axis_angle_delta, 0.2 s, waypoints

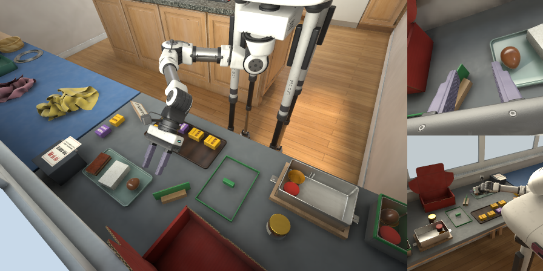R 865 -44 949, 82 6 -57, 1 -100 -9, 47. Base. Camera 1029 302 1470, -51 -41 -75, -56 82 -7

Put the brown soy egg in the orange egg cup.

position: 2.0 -4.3 -0.8; rotation: 0.04 -0.72 0.69 7.2
